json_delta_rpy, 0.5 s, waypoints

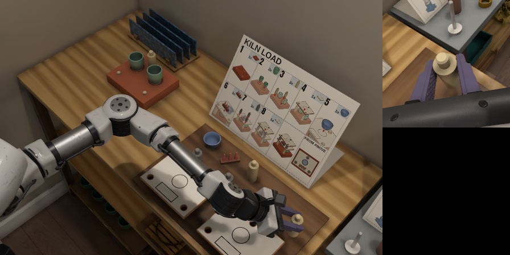R 573 -645 114, 39 -73 -55, -88 -47 0, 29. Base. Camera -38 -662 1154, 57 30 -77, 45 -89 -1

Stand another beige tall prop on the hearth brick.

{"arm": {"position": {"x": 32.7, "y": 75.1, "z": 65.0}, "rotation": {"roll": -0.3, "pitch": 0.2, "yaw": 5.8}, "grip": 0.21}, "base": {"forward": -0.4, "left": -0.4, "turn_left": 0.0}}
